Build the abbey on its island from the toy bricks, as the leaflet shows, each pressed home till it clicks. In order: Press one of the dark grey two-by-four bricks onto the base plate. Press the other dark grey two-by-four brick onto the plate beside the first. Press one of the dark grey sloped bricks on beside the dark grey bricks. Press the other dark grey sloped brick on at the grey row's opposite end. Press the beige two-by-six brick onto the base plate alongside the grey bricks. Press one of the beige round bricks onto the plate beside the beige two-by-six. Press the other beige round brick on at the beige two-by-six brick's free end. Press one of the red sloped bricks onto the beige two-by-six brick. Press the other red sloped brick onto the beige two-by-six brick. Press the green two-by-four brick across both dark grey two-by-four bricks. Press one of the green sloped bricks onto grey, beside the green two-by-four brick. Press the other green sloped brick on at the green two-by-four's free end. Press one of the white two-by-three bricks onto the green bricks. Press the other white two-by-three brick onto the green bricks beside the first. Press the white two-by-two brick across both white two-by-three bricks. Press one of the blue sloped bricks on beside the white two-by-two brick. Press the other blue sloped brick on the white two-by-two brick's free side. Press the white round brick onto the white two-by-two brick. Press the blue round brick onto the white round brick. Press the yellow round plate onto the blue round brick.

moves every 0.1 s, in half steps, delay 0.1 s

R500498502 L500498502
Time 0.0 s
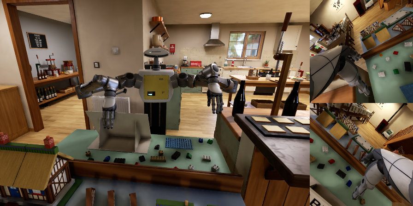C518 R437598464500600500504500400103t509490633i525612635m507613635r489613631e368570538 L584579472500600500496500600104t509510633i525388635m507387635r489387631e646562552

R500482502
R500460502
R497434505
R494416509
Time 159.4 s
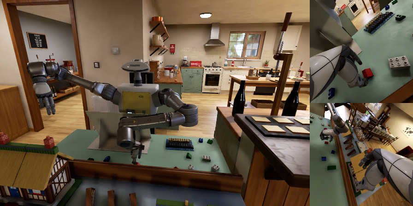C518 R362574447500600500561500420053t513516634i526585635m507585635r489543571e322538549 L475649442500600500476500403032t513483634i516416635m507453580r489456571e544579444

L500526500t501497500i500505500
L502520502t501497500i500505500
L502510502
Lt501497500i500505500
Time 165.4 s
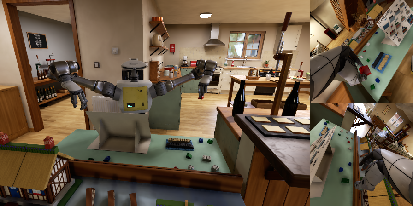C518 R394573464500600500585500448053t513516634i526585635m507585635r489543571e320538543 L584574530500600500552500585014t515471634i517431635m507452567r489454561e601548626

Lt503459482 B457482548
Lt503459482 B467486537
Lt503459482 B478491525
Lt503459482 B490496512
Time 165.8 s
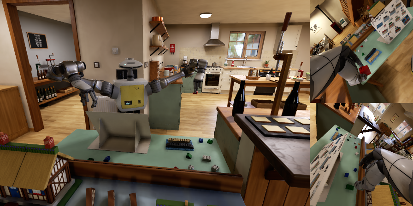C518 R403574472500600500592500460053t513516634i526585635m507585635r489543571e319538541 L582574562500600500540500592014t515471634i517431635m507452567r489454561e585548664

L502500498502500500500t503459482
Lt503459482
Lt503459482
Lt503459482
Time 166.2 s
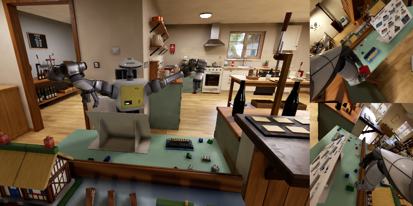C518 R405574471500600500592500461053t513516634i526585635m507585635r489543571e320538540 L583575564500600501539499592014t515471634i517431635m507452567r489454561e583548669

Lt503459482
Lt502459482
Lt502459482
L500500500t502459482
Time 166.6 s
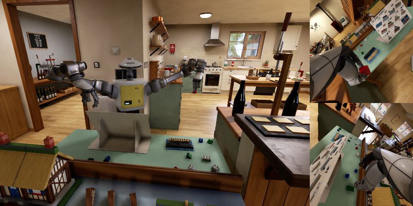C518 R404574472500600500592500461053t513516634i526585635m507585635r489543571e319538541 L582574565500600501539499592014t515471634i517431635m507452567r489454561e583548669

Lt502459482
Lt502459482
L496500499t502459482
L490508492498504500500t502459482
L484522481498508500500t502459482
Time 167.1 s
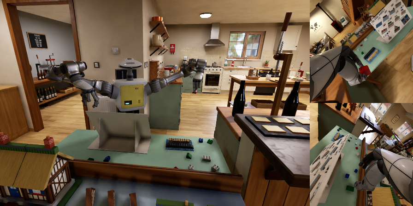C518 R404574472500600500592500461053t513516634i526585635m507585635r489543571e319538541 L582574564500600501539499592014t515471634i517431635m507452567r489454561e583548669

L472538465498516500500t502459482
L459554449500524500500t502459482
L445570434500536500500t502459482
L439578425500546500500t502459482
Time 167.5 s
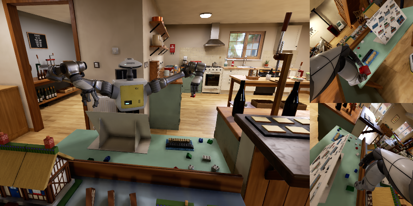C518 R404574472500600500592500461053t513516634i526585635m507585635r489543571e319538541 L576582557500600500549500587014t515471634i517431635m507452567r489454561e585548662

L438582421498552500500t502460482
L438582421498556500500t502460482
L437582423498558500500t502459482
L437582423498560500500t502459482e512538361
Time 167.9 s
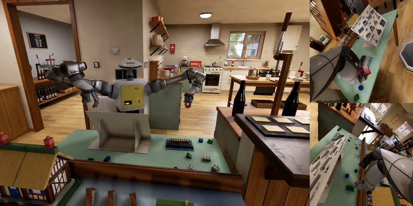C518 R404574472500600500592500461053t513516634i526585635m507585635r489543571e319538541 L564600540500600500578500563014t515471634i517431635m507452567r489454561e592552640

L437582421498560500500t502459482e501542357
L439584423500556500500t502460482e490552355
L439586425500552500500t502460482e479558361
L442584428498548498500t502459482e471562369
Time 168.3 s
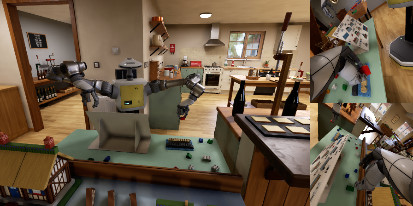C518 R404574472500600500592500461053t513516634i526585635m507585635r489543571e319538541 L550618524500600501597500524014t515471634i517431635m507452567r489454561e592561611

L448582435498540498500t502459482e464558387
L458576447498530500500t502459482e464552405
L470566463498520500500t502460482e471544439
L481552479498510498500t502460482
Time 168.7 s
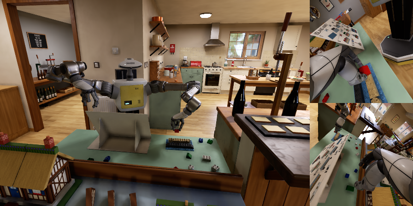C518 R404574472500600500592500461053t513516634i526585635m507585635r489543571e319538541 L539636509499600501600501494014t515471634i517431635m507452567r489454561e585573587

L492536493t502460482
L500520500t502459482
L502508502t502459482
Lt502460482
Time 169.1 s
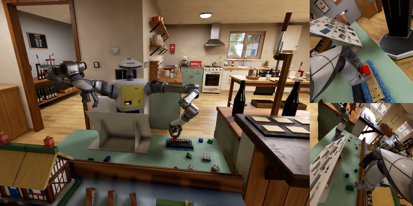C518 R404574472500600500592500461053t513516634i526585635m507585635r489543571e319538541 L536645506500600501599500489014t515471634i517431635m507452567r489454561e582578582

L500498502t502460482
Lt502460482
Lt502459482
Lt502460482
Lt502460482
L502498502t502460482
Lt502460482
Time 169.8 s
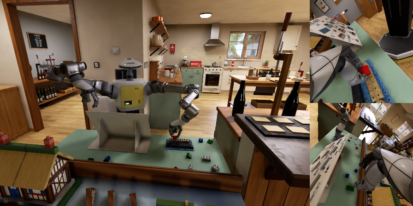C518 R404574472500600500592500461053t513516634i526585635m507585635r489543571e319538541 L537645506500600500599500490014t515471634i517431635m507452567r489454561e582579582

Lt502460482
Lt502460482
Lt502460482
L500502502t502460482
L500508502t502460482
L500508500t502460482
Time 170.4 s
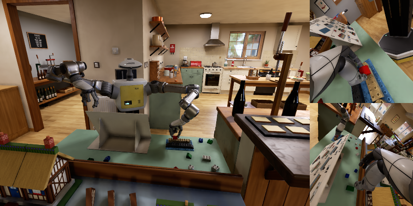C518 R404574472500600500592500461053t513516634i526585635m507585635r489543571e319538541 L537645506500600500599500490014t515471634i517431635m507452567r489454561e582579582

L498504500498498500500t502460482
L497500505t502460482
L500498508t501459482
L506498507t501460482
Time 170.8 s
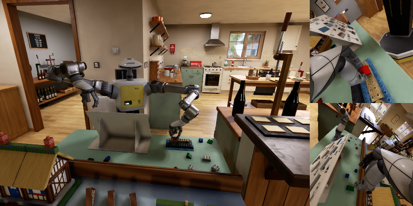C518 R404574472500600500592500461053t513516634i526585635m507585635r489543571e319538541 L537647506500600499600500491014t515471634i517431635m507452567r489454561e583580583

L509500502t501460482
L506500499t501460482
L499498496t501460482
L495500497t501460482
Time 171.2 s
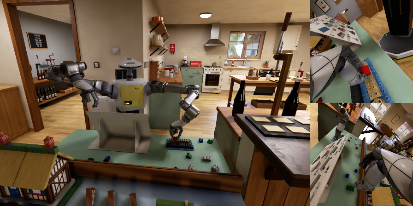C518 R404574472500600500592500461053t513516634i526585635m507585635r489543571e319538541 L538647506500600499600500491014t515471634i517431635m507452567r489454561e583580583

L492500502t501460482
L497504505t501459482
L501512504t501459482
L503516504t501460482
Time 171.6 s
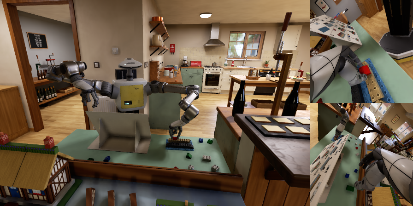C518 R404574472500600500592500461053t513516634i526585635m507585635r489543571e319538541 L537647506500600499600500490014t515471634i517431635m507452567r489454561e583580583

L503520504t501460482i508542477
L503516504t501460482
Lt501460482
Lt501459482i508542478
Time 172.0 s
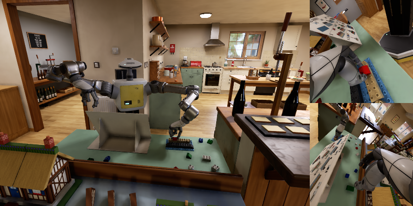C518 R404574472500600500592500461053t513516634i526585635m507585635r489543571e319538541 L537648506500600499600500491014t515472633i517431635m507452567r489454561e582581582

Lt501459482
Lt500465486i506536483
L503508504t499485496i502516495
L503502504t500501500i499500500e499494494
L505498503i500499500
L503494504
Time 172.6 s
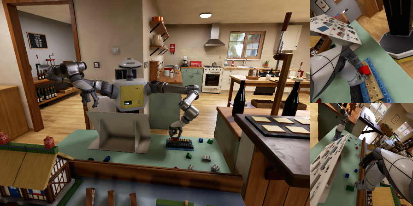C518 R404574472500600500592500461053t513516634i526585635m507585635r489543571e319538541 L537648506500600500600500490017t515473634i516429635m507452567r489454561e582580582

L501488504t500500499i501500500
L500484502t500501500i500499500
L500472500500498500500t499505500i499494500m500501503r500501502
L499460496500494500500t498508500i499489500m500501506r500501505
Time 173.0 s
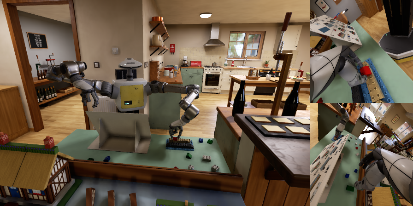C518 R404574472500600500592500461053t513516634i526585635m507585635r489543571e319538541 L537646506500600500600500491019t515475633i517428635m507452567r489454561e583579583

L498460470500476500500t499508500i500489500m499500507r500503507
L496466440500456500500i500493500m499500507r500502507
L493476420500438500500m500500506r500501505e483480475
L492486412500424500500m500501505r500500503e483476475
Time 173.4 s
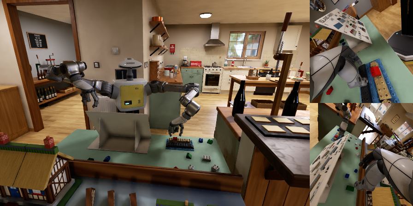C518 R404574472500600500592500461053t513516634i526585635m507585635r489543571e319538541 L536638497500600500599500513032t513483633i516416635m506452576r489457568e582576581

L492492414498420500500r500500502e486480482
L491494418496418501500e483472479
L493500426496418501500e479464476
L495500426496420499500
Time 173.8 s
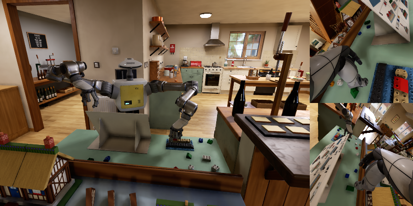C518 R404574472500600500592500461053t513516634i526585635m507585635r489543571e319538541 L534637479500600501575499566033t513483633i516416635m507453580r489457571e578570577

L493500426498420498500
L493500428498420498500
L493502426496418499500
L492504424496418499500
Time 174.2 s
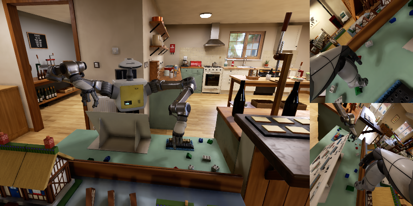C518 R404574472500600500592500461053t513516634i526585635m507585635r489543571e319539541 L533637463500600502527499596033t513483633i516416635m507453580r489457571e570562569

L493506420498420498500
L493508416498420498500
L492514412497424496500
L492520412497430496500e366552416
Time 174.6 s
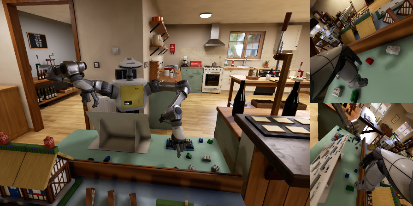C518 R404574472500600500592500461053t513516634i526585635m507585635r489543571e319539541 L531639446499600501469498595033t513483633i516416635m507453580r489457571e556566555

L493526428497450496500
L496530450497470496500
L499530476
L501524494498496498500
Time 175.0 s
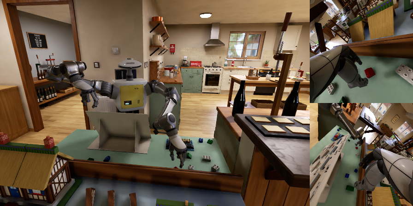C518 R404574472500600500592500461053t513516634i526585635m507585635r489543571e319538541 L530645432499600501441499581033t513483633i516416635m507453580r489457571e531577541

L500514502
hold
hold
hold
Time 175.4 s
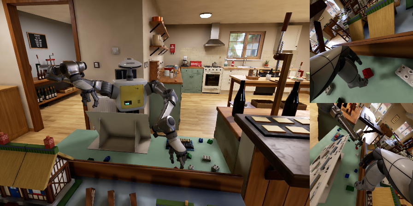C518 R404574472500600500592500461053t513516634i526585635m507585635r489543571e319538541 L530648431500600500441500580033t513483633i516416635m507453580r489457571e528580540

hold
hold
L501498506
L502498508
hold
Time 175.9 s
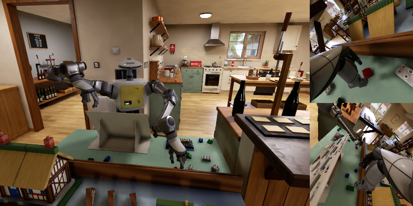C518 R404574472500600500592500461053t513516634i526585635m507585635r489543571e319538541 L530648431500600500441500581033t513483633i516416635m507453580r489457571e528580540

hold
hold
L503506504500498500500t500498501i500502501
L505514503t501496501i500505500
L503522504
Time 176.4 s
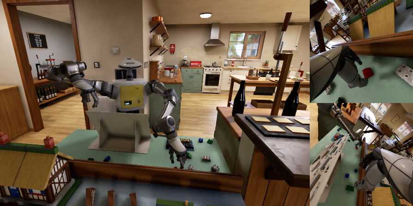C518 R404574472500600500592500461053t513516634i526585635m507585635r489543571e319538541 L530648431500600500440500580032t513483634i516416635m507453580r489457571e529581540

L501524504t501496500i500506500
L501518504t501497500i500505500
L499510504t501496500i500505500
L501502504t501496500i500506500
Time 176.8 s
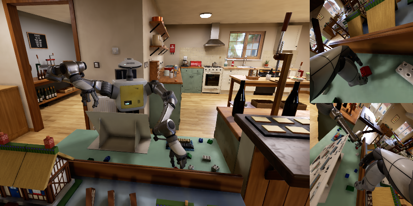C518 R404574472500600500592500461053t513516634i526585635m507585635r489543571e319538541 L530653431500600500440500580024t514478634i516422636m507453580r489457571e527584540

L501500504t501496500
Lt501496500i500505500
Lt501496500i500506500
Lt500500499i500501500
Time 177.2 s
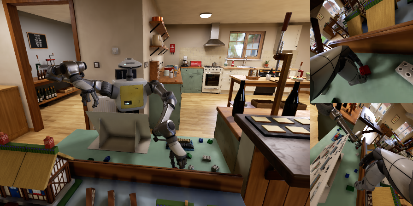C518 R404574472500600500592500461053t513516634i526585635m507585635r489543571e319538541 L530654431500600500440500580017t515474634i517428636m507453580r489457571e527585540

Lt501484496i502516495m500500499r500500499
Lt503468489i505531487m500500497r500500497
Lt505457481i508541478m500500496
L501496506t505458481i507540479r500500497
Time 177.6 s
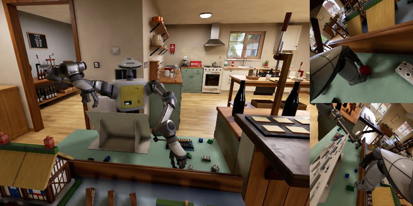C518 R404574472500600500592500461053t513516634i526585635m507585635r489543571e319538541 L530654431500600500440500580014t515472634i518431635m507453578r489457569e527585540

L502486508498504500500t505458481i506541478m500500497r500500497
L505474515498510500500t505459482m500500497r500500497
L512464536500526500500t505459482m500500497r500499497e577448527
L519460561500544500500t505459482m500500497r500499497
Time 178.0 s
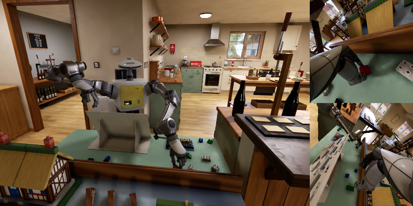C518 R404574472500600500592500461053t513516634i526585635m507585635r489543571e319538541 L531651433501600499445501583013t515471634i518430635m507453574r489457566e531582541

L523460583500564502500t505459481m500500497r500499497
L526466593501578504500t505459481m500500497r500499497
L527474590501584504500t505459482m500499497e598464580
L526480586502584502500t505459482r500499498
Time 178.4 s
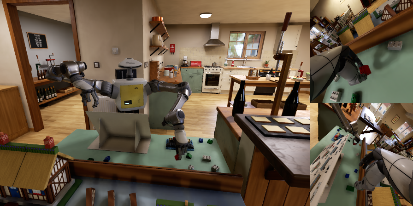C518 R404574472500600500592500461053t513516634i526585635m507585635r489543571e319538541 L536643449500600499489501599013t515471633i518430635m507453570r489455562e557570555

L523482581502584502500t505459482m500499498r500498499
L522482577502582502500t505459482m500499499
L522486577500582502500t505459482
L523486579500586502500t505459482
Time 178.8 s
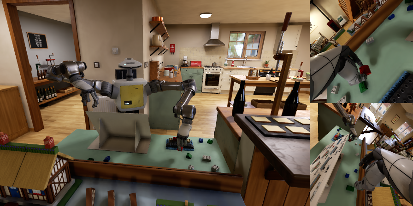C518 R404574472500600500592500461053t513516634i526585635m507585635r489543571e319538541 L541640465501600499547500588014t515471634i518430635m507452568r489453560e571566569

L523486581502586502500t505459482
L522486583503586504500t505459482e512536510
L525488589503586504500t505459482e507524505
L526490595502584502500t505459482e506514509
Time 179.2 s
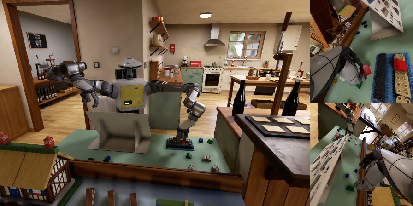C518 R404574472500600500592500461053t513516634i526585635m507585635r489543571e319538541 L546637482500600499590500545014t515471634i518430635m507451568r489453560e578574576

L527498599504576501500t505459482
L528504594504566501500t505459482
L521522571502542502500t505459482
L513540542502518500500t505459482
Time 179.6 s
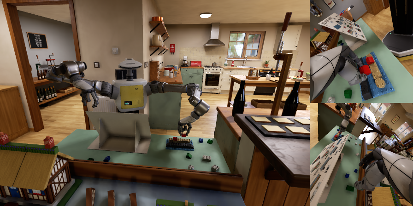C518 R404574472500600500592500461053t513516634i526585635m507585635r489543571e319539541 L552638501500600499600500495014t515471634i518430635m507451568r489453560e582576581

L504540518504506499500t505459482
L499528506t505459482
L498514502t505459482
Lt505459482
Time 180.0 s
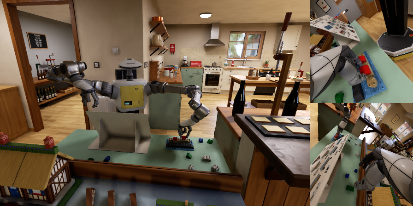C518 R404574472500600500592500461053t513516634i526585635m507585635r489543571e319539541 L553645504500600501600500491014t515471634i518430635m507451568r489453560e583580583

Lt505459482
Lt505459482
Lt505459482
Lt505459482
Lt505459482
L498498500t505459482
Lt505459482
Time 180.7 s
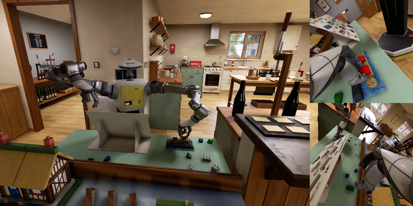C518 R404574472500600500592500461053t513516634i526585635m507585635r489543571e319539541 L553645504500600501600500491014t515471634i518430635m507451568r489453560e583581583

Lt505459482
Lt505459482
Lt505459482
L502502502t505459482
L504506499498498500500t505459482
L504506499t505459482
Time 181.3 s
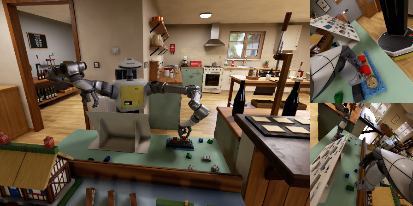C518 R404574472500600500592500461053t513516634i526585635m507585635r489543571e319539541 L553645504500600501600500491014t515471634i518430635m507451568r489453560e583581583

L502504502t505459482e499498494
L500504502t505459482
L496500501t505459482
Lt505459482
